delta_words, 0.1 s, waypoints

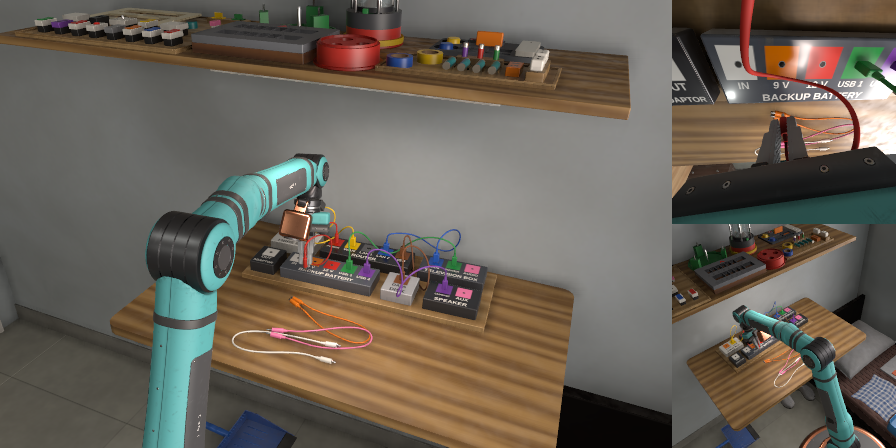R -72 772 1230, -4 92 -38, 99 0 -12, 10. Base. Camera 864, 0 48 88, 100 -1 0

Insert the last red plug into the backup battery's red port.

R right 4 up 2 away 4 ccw 3 close 10 B500500499
